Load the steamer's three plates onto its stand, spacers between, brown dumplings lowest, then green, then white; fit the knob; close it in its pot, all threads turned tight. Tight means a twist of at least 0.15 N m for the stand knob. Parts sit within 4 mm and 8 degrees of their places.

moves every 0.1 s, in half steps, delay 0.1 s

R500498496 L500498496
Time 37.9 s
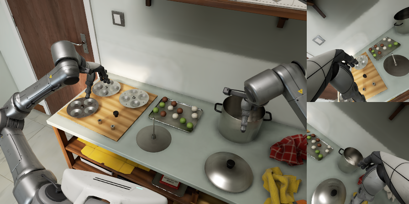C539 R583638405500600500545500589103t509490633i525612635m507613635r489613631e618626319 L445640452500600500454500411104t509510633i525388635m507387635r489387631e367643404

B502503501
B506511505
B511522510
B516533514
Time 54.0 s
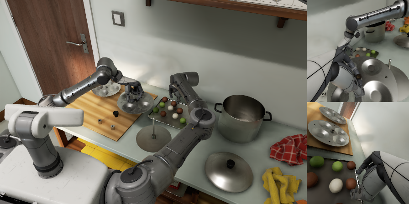C539 R534717527500600500454500589029t513519634i516583635m507547580r489543572e549660417 L481686487515594471412499452005t517464622i519436624m507452568r488453560e376681468

L496498498t501488496
Lt501488496
L505498488t501488496
L520496474t501488496
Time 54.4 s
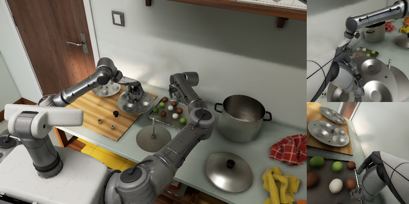C539 R534717527500600500454500589029t513519634i516583635m507547580r489543572e549660417 L481686486516594471412500452005t517464622i519436624m507452568r488453560e376682468

L540496453t501488496
L558498433500500498500t501488496
L567500422t501488496
L569498420t501488496
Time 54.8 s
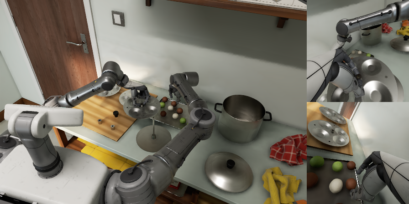C539 R534717527500600500454500589029t513519634i516583635m507547580r489543572e549660417 L493686474516594470412500452005t517464622i519436624m507452568r488453560e385683467

L558498431t501488496
L543500450t500488496
L525502468500500498500t500488496
L510504483t500488496
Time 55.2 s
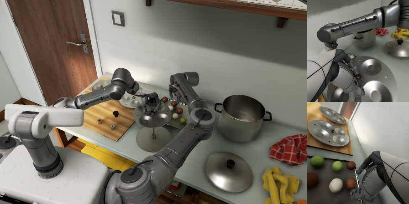C539 R534717527500600500454500589029t513519634i516583635m507547580r489543572e549660418 L503687463517594470412500452005t517464622i519436624m507452568r488453560e394683465

L501508494t500488496
L498514498t500488496
L496518500t500488496
L496518500t500488496
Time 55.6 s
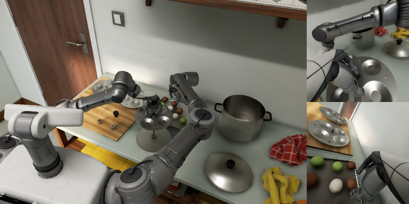C539 R534717527500600500454500589029t513519634i516583635m507547580r489543572e549660418 L503690462517594470412501452005t517464622i519436624m507452568r488453560e394686464

L498514500t500488496
Lt500488496
Lt500488496
Lt500488496
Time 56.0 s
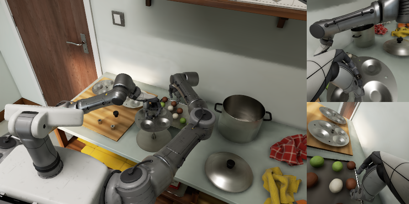C539 R534717527500600500454500589029t513519634i516583635m507547580r489543572e549660417 L503692462517594470412501452005t517464622i519436623m507452568r488453560e394687464

Lt500488496
Lt500488496
L496498498t500488496
L494498497t500488496
Lt500488496
Lt500488496
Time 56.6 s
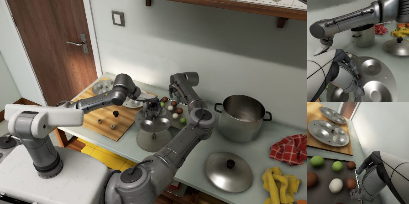C539 R534717527500600500454500589029t513519634i516583635m507547580r489543572e549660417 L503692462517594470412501452005t517464622i519436623m507452568r488453560e393687464

Lt500488496
Lt500488496
L498500500t500488496i502511495
L498522500t500488496
L496546498t500488496
L496572498t500488496
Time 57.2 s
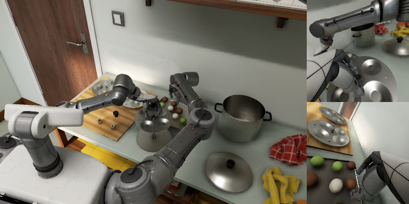C539 R534717527500600500454500589029t513519634i516583635m507547580r489543572e549660418 L503696462517594470412501452005t517464622i519436624m507452568r488453560e392691463

L498584500498500500500t500488496
L498586500t500488496
L498576498t500488496
L496552498t500488496
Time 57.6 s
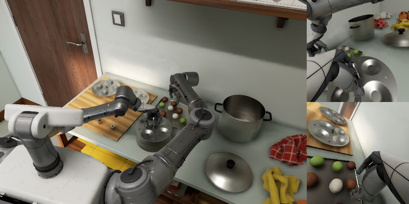C539 R534717527500600500454500589029t513519634i516583635m507547580r489543572e549660418 L503711462517594469412500452005t517464622i519436624m507452568r488453560e390699459

L496530498t500488496
L498512498t500488496
Lt500488496
Lt500488496
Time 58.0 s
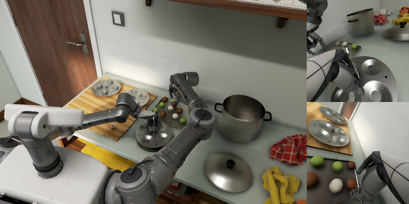C539 R534717527500600500454500589029t513519634i516583635m507547580r489543572e549660418 L503720462517594469412500452005t517464622i519436624m507452568r488453560e389703457

Lt500488496
R496500498t500501500i500499500 L496498500t500491497i501509496
R496514498t501504500i500495500 Lt500497499i501503499
R496530498e485516513 Lt500501500i500499500
R496530498t501504500i500495500e485514513
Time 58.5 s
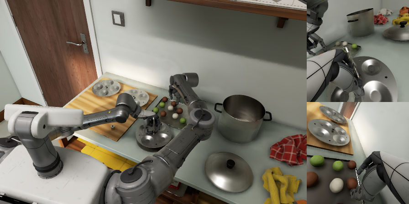C539 R534720527500600500454500589025t514522634i517579635m507547580r489543572e548661418 L503720462517594470412500452006t517465622i519435624m507452568r488453560e389703457

R496518498t501503500i500496500 L498496500t500501500i500499500
R496508496t501503500i500496500 L493486507
Rt500503500i499496500 L484476519t500503500i500497500
Rt500503500i499495500 L465476531t499506500i499493500m500501504r500501503
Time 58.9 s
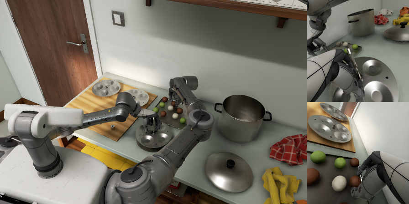C539 R534723527500600500454500589019t514526634i517575635m507547580r489543572e548662418 L502718464517594470412500452008t517467622i519433624m507452568r488453560e388702458

R496496498t501503500i500495500 L446482539t499508500i499491500m500501506r501503506
R496494498t500499500i500499500 L422490539500502500500m500500506r501503507
R496492498t500503500i501496499m500500498r500500498 L407498534m500500507r500502507
R496482498t500504499m500500496r500500497 L399502529500504500500t500501500m500500506
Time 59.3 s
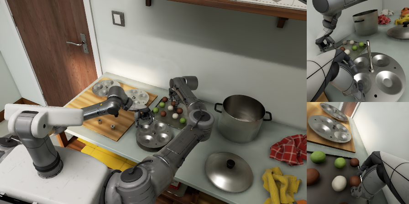C539 R534723527500600500454500589018t515526634i516573636m507547580r489543571e548662418 L487716472517594470412501453020t516474622i518425624m507452575r489457568e374700459

R495470493t500505499i500495499r500500497 L397502527m500501505r500500503
R490456475500498500500t500504499m500500497r500500497 L397502529500502502500
R480448452m500500497r500501497 L397504527500502502500r500500501
R470454427500496500500 L397502527500504502500r500500501
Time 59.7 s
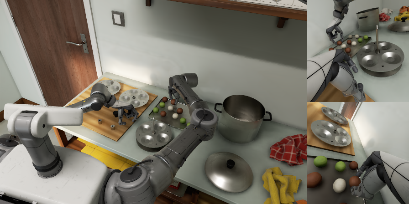C539 R533716524500600500454500589016t515527634i516571635m507547576r489543568e551660416 L468717478516594470411501454020t516474622i518424624m507453580r489457571e359700458

R460470408500496500500e562474437 L399502527e456488494
R455486398500494502500e556478433 L399504527500504502500e426490479
R455496396498494502500 L399506527
R455498398498494502500 L403502528502502500500
